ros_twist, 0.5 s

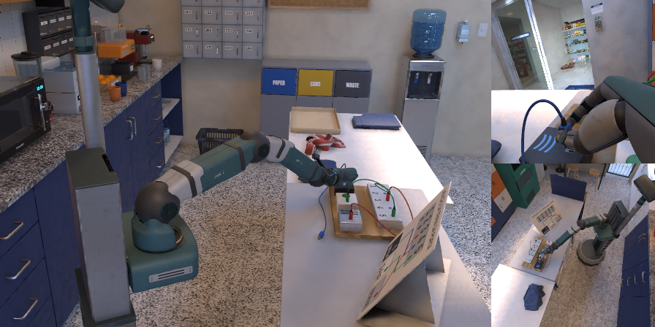R 865 299 94, 46 70 -55, 88 -44 18, 2, tips 18 35 124, 16 57 125, 6 46 62. Base. Camera -195 -1120 855, 38 84 -38, 91 -40 1

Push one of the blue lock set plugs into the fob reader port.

twist: {linear: {x: 0.000, y: 0.000, z: -0.011}, angular: {x: -0.01, y: -0.02, z: 0.00}}
gripper: {position: 0.001}
thumb: {thumb_x: 0.000, thumb_y: 0.000, thumb_z: 0.000}
index: {index_x: 0.000, index_y: 0.000, index_z: 0.000}
middle: {middle_x: 0.000, middle_y: 0.000, middle_z: 0.000}
cmd_vel: {linear: {x: 0.000, y: 0.000}, angular: {z: 0.000}}
